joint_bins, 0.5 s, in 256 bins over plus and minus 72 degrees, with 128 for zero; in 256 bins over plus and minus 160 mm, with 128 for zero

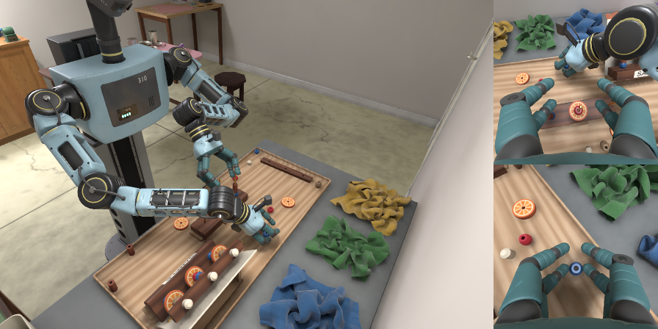R joints 57 11 -55 58 64 -54 65, 655 11 37, 38 54 -75, 82 -58 0, 15, tips 19 -16 131, 19 15 130, -19 18 132, -19 -18 131. L joints 52 18 -62 120 17 -99 150, 495 -6 173, 72 -13 -68, -18 -98 0, 60, tips 19 38 131, 19 -38 131, -19 -38 131, -19 39 131. Torso joints 658. Base. Camera 911 -486 736, -45 64 -63, 81 59 2

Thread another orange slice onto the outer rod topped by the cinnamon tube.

126 153 132 174 134 110 141 39 128 128 128 128 128 128 128 126 128 128 129 128 123 150 144 123 142 152 108 138 128 128 128 128 128 128 128 128 128 128 128 128 128 128 128 128
